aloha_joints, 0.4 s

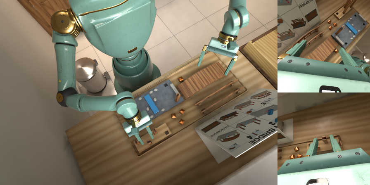R joints 71 32 -60 99 64 -96 -99, 644 -157 149, 67 4 -74, 6 -100 0, 40. L joints 82 70 -66 115 -107 73 -29, 512 250 203, 39 -48 -79, -78 -62 -1, 110. Torso joints 291. Base. Camera 715 -136 923, -34 6 -94, 45 89 -11
[1.427, 1.225, -1.151, 2.016, -1.870, 1.266, -0.506, 1.00, 1.242, 0.556, -1.043, 1.722, 1.115, -1.684, -1.725, 0.36, 0.291, 0.000, 0.000, 0.000]

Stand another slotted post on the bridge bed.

[1.427, 1.226, -1.150, 2.016, -1.869, 1.265, -0.506, 1.00, 1.202, 0.527, -1.066, 1.641, 1.023, -1.585, -1.759, 0.24, 0.291, 0.000, 0.000, 0.000]
